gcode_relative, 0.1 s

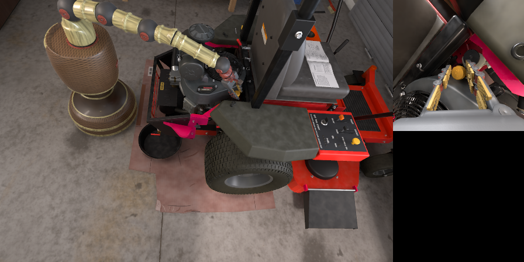R 991 -271 665, 53 7 -84, -54 -75 -40, 41. Camera 613 -1182 1727, 10 51 -86, 99 -1 11

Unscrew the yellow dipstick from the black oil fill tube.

G91 G1 X0.3 Y0.5 Z0.3 A-0.3 B-0.1 C0.3 S55.6
